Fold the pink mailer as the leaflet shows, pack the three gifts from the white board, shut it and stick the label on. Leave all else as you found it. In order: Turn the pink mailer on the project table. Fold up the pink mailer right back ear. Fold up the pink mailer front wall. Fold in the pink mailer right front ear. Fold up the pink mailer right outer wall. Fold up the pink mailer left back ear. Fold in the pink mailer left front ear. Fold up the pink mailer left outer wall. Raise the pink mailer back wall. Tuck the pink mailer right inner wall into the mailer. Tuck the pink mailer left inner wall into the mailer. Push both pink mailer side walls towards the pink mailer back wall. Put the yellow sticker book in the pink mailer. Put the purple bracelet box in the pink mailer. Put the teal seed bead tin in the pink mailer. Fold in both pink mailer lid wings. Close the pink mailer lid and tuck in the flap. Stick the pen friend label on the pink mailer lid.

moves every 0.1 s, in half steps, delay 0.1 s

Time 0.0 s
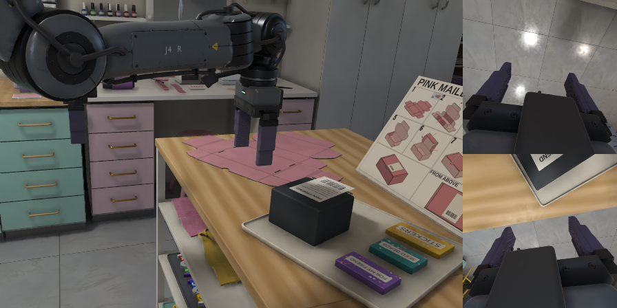C520 R517567437500600500536500407094e454517372 L421576478500600500535500406094e343530432

hold
B501503500
B502510500
B505520500
B508531500
B510540500
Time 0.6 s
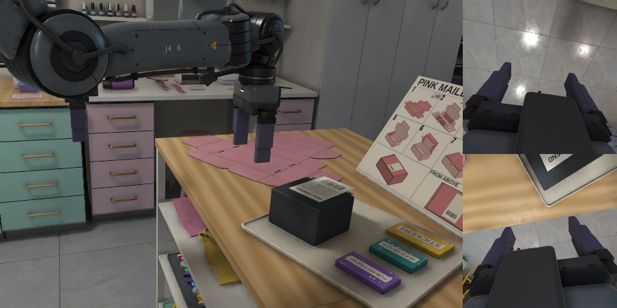C520 R516567443500600500536500407094e454517376 L421577484500600500535500406094e343530437

B511547500
B513553500
B514559500
B515562500
B515563500
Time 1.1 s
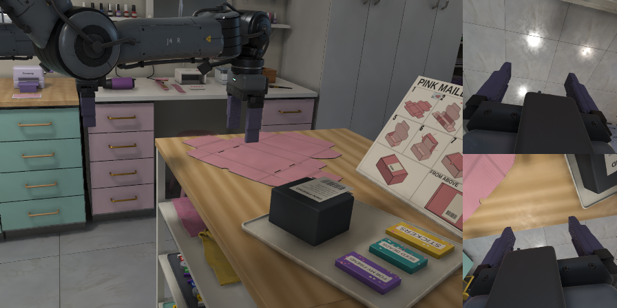C520 R512567477500600500536500407094e449517411 L416576517500600500535500406094e338530472

B515563500
B515561500
B514558500
B513553501
B511546501
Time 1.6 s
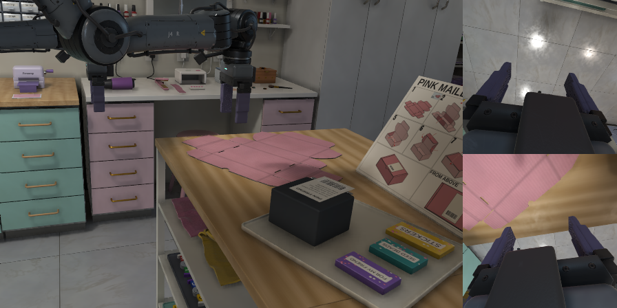C520 R508567508500600500536500407094e445517440 L412576549500600500535500406094e334530500

B509539500
B507530500
B505520500
B503511500
hold
